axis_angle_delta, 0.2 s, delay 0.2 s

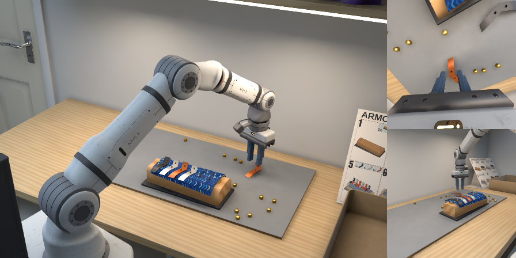R 713 -130 67, -1 1 -100, 19 98 1, 29. Camera -480 -769 896, 70 53 -47, 61 -80 1

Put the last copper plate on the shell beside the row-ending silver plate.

position: 0.5 -0.3 -1.8; rotation: -0.39 -0.31 -0.87 1.4
